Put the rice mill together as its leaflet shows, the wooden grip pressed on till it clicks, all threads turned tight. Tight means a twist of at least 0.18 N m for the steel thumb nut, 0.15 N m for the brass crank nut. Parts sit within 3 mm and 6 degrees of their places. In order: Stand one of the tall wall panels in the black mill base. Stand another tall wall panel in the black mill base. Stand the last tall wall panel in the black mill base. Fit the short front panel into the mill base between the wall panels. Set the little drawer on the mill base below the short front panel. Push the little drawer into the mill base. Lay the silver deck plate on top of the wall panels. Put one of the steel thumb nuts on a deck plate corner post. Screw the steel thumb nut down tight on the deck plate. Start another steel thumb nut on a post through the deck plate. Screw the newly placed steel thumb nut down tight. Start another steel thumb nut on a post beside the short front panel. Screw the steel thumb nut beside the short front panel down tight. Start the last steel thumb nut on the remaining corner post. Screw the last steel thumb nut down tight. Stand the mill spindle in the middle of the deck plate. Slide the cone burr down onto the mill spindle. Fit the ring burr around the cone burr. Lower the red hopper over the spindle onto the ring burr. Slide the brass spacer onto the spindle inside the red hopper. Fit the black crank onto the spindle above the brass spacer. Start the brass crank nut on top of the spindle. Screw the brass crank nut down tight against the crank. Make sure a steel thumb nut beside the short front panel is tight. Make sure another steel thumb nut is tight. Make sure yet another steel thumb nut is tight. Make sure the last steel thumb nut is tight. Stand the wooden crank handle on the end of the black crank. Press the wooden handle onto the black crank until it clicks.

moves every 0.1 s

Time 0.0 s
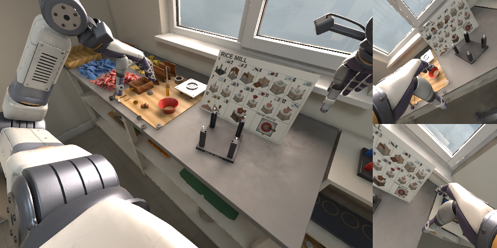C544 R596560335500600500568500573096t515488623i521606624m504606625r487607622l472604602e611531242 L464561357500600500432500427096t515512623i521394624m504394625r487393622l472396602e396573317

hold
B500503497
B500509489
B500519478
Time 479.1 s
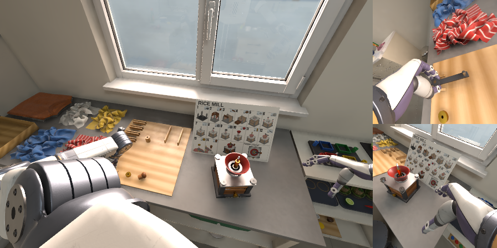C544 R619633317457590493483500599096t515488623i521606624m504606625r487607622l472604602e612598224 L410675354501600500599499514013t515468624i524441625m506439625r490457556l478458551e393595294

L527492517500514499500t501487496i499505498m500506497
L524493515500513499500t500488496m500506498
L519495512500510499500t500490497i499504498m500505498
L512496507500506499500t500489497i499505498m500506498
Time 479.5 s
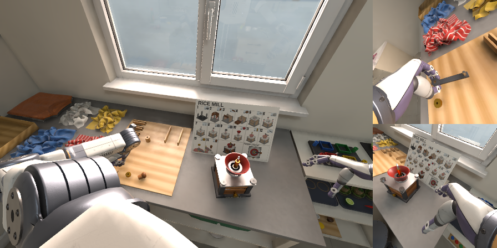C544 R619632317457590493483500599096t515488623i521606624m504606625r487607622l472604602e612598224 L419673360502600499600498498014t515468624i524441625m506438625r490457556l478458551e395594300

L505498503t501487496i499506498m500508497
Lt501484495i498507498
Lm500509497
hold
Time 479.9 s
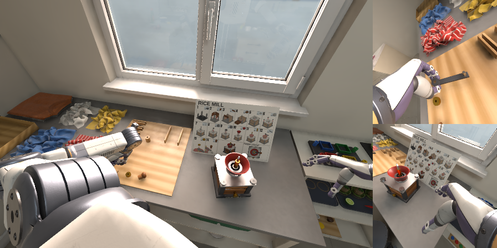C544 R619632317457590493483500599096t515488623i521606624m504606625r487607622l472604602e612598224 L420672361502600499600498495014t515468624i524441625m506438625r490457556l478458551e395594300

Lt501485495
L500497500t501487496i499506498m499508497
L502486499500501500500m499507497
L507474499500503500500t501488496e494487503
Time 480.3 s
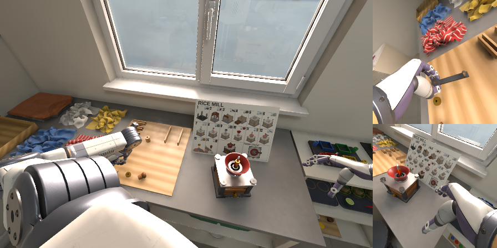C544 R619632317457590493483500599096t515488623i521606624m504606625r487607622l472604602e612598224 L421671360502600499600498495014t515468624i524441625m506439625r490457556l478458551e395593300

L524469497500508500500i499505498e496487508
L542472495501513500500e502491515
L555477492501517499500t500487496i499506498e508496519
L559479492500519499500t501484495i499508498m500508497
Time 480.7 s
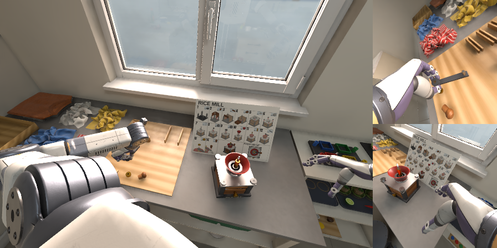C544 R619632317457590493483500599096t515488623i521606624m504606625r487607622l472604602e612598224 L431661359502600499599498483014t515469624i524441625m506439625r490457556l478458551e395589305

L560479492500519499500t501482494i499508497m500509496
L560480493500519499500
L560480493501519498500t501484494
L560480492500520498500e527511526
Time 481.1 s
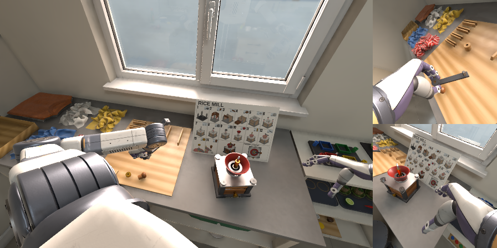C544 R619633317457590493483500599096t515488623i521606624m504606625r487607622l472604602e612598224 L457652355503600499590497456013t515468624i524441625m506439625r490457556l478458551e402593314

L558480492500519498500e529509527
L557481493500519499500t501480493i498508497m500510495e532503532
L556482493500518498500t501479493i498509497m500511495e534494536
L553482493501517498500t501478492e535485539
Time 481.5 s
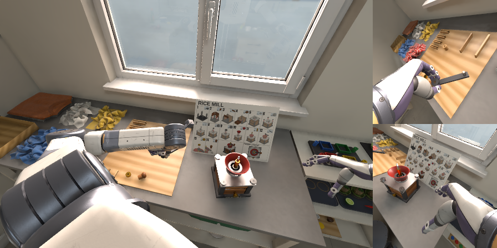C544 R619633317457590493483500599096t515488623i521606624m504606625r487607622l472604602e612598224 L479645352504600498576496435013t515468623i524441625m506439625r490457556l478458551e415595326

L552482494501516498500e537481539
L553481493500517499500t501480493m499510496e541483536
L555481493500518499500t501482494i498508497e545483533
L557480492500519499500t501483494i498507497m500509496e547486528
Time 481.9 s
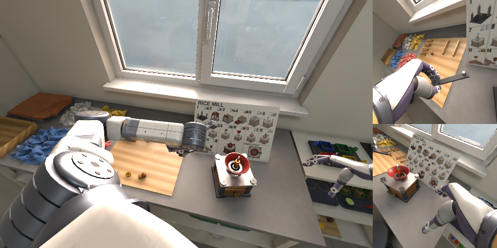C544 R619632317457590493483500599096t515488623i521606624m504606625r487607622l472604602e612598224 L499638350505600498560496420013t515468623i524442625m505439625r490457556l478458551e430588340

L558480493500519499500t501484495i498507498e548489523
L560479492500519498500i498506498m500508497e550492518
L560479492500519498500e550487517
L560479492501519498500e551478516
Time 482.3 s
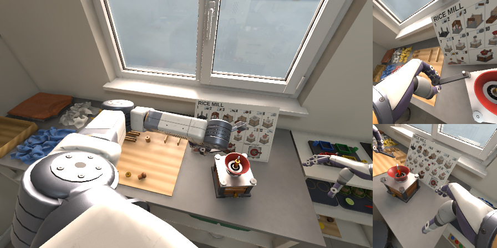C544 R619633317457590493483500599096t515488623i521606624m504606625r487607622l472604602e612598224 L521631346506600497538495408013t515468624i523441625m506439625r490457556l478458551e449584347

L560479492501520499500t501485496e551470515
L560479492501520499500e548474510
L557485493500518499500e543485504
L552495493500517498500t501486496i499506498e536496499
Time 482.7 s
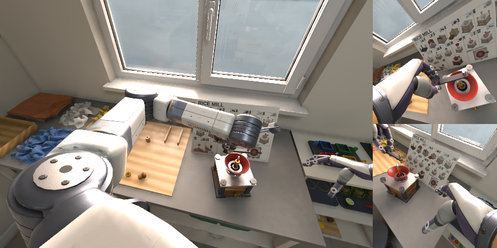C544 R619633317457590493483500599096t515488623i521606624m504606625r487607622l472604602e612598224 L544623344506600497513496401013t515468624i523441625m506439625r490457556l478458551e468575352

L541508495500513499500t500487496m500507497e527503497
L523521497500508499500t500488496i499505498e514509496
L507523499t500489496e503510497
L499515499m500506498
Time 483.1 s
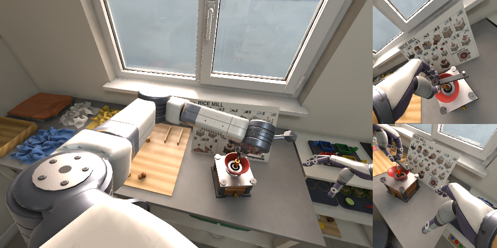C544 R618633317457590493483500599096t515488623i521606624m504606625r487607622l472604602e611598224 L555629342506600496501496400014t515469624i523441625m506439625r490457556l478458551e475577350

Lt501487496m500507497
L499500500t501482494i499508497m500509496
Lt502479493i499510497m500511496
Lt502478492m500511495
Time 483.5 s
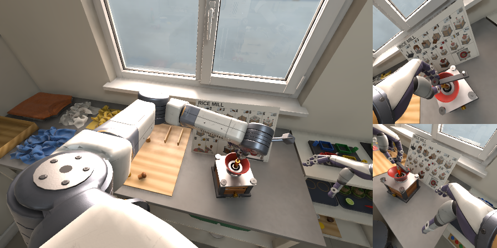C544 R619632317457590493483500599096t515488623i521606624m504606625r487607622l472604602e612598224 L555630342506600496501496400013t515468624i524441625m506439625r490457556l478458551e475578350

L500500500502500498500
L500501499503501496500t501481494i498508497m500510496
L499501498503502495500t501484494i498507497m500509496
L499501499503502495500t501486495i498506497m500507497
